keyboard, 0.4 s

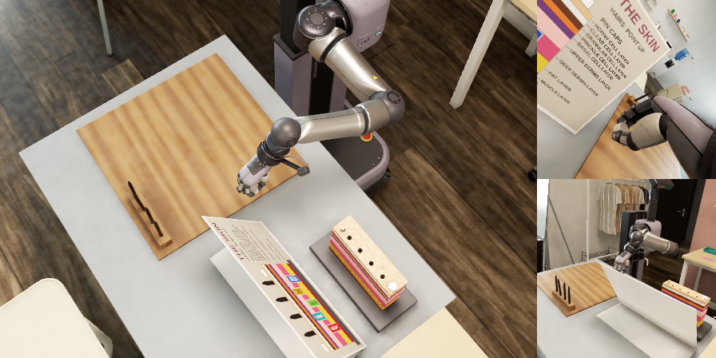R -65 1411 672, -1 100 0, -86 -1 -52, 12, tips 12 27 105, 18 50 106, 3 52 105, -11 44 102. Base. Camera 1576, -2 90 45, 100 2 0

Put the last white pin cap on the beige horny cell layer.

> d84 r20 s44 q2 x12
